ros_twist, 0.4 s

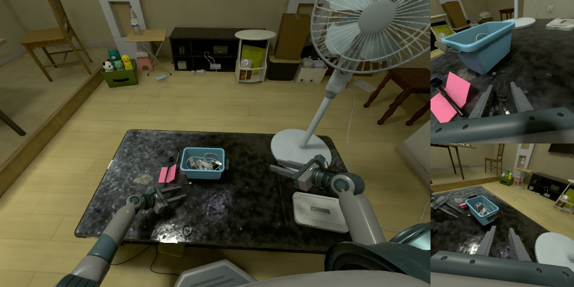R 484 -376 276, 76 36 -55, 43 -90 0, 36. L 593 55 17, 33 -76 -57, -92 -40 0, 47. Base. Head -14 49. Camera 128 -20 908, 64 -16 -75, -24 -97 0

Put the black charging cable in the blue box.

right_twist: {linear: {x: -0.001, y: 0.002, z: -0.001}, angular: {x: 0.00, y: 0.00, z: 0.00}}
right_gripper: {position: 0.036}
left_twist: {linear: {x: -0.001, y: 0.002, z: 0.000}, angular: {x: 0.01, y: -0.01, z: 0.00}}
left_gripper: {position: 0.000}
cmd_vel: {linear: {x: 0.000, y: 0.000}, angular: {z: 0.000}}
head: {pan: 0.00, tilt: 0.00}
